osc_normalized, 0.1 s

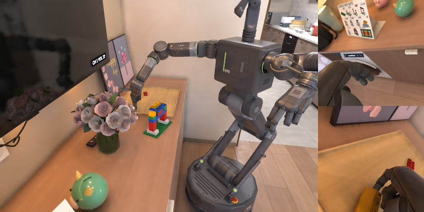R 470 -470 30, 0 0 -100, -32 -95 0, 37, tips 15 10 117, 15 82 117, 7 43 65, -10 41 58, -21 41 53. L 360 419 327, 0 0 -100, -100 0 0, 77, tips 15 0 124, 24 -93 126, 6 -93 125, -10 -40 66, -21 -39 60. Base. Camera 983 671 692, -47 -75 -47, -84 54 0

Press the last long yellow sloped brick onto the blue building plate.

[0.000, 0.000, 0.000, 0.000, 0.000, 0.000, 0.52, 0.000, 0.000, 0.000, 0.000, 0.000, 0.000, 0.000, 0.006, -0.003, 0.000, 0.000, 0.000, -0.002, 0.007, -0.005, 0.000, 0.000, 0.000, 0.000, 0.000, 0.000, -0.61, 0.000, 0.000, 0.000, 0.000, 0.000, 0.000, 0.000, 0.000, 0.000, 0.000, 0.000, 0.000, 0.000, 0.000, 0.000, 0.000, 0.000, 0.000]
